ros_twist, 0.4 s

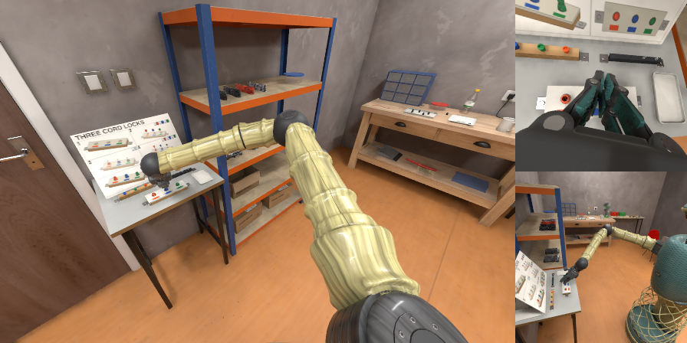R 939 -142 62, 64 -11 -76, -17 -99 0, 4. Camera 120 -54 606, 65 -50 -57, -61 -79 0

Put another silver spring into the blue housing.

twist: {linear: {x: 0.001, y: -0.001, z: 0.000}, angular: {x: 0.00, y: 0.00, z: 0.00}}
gripper: {position: 0.020}
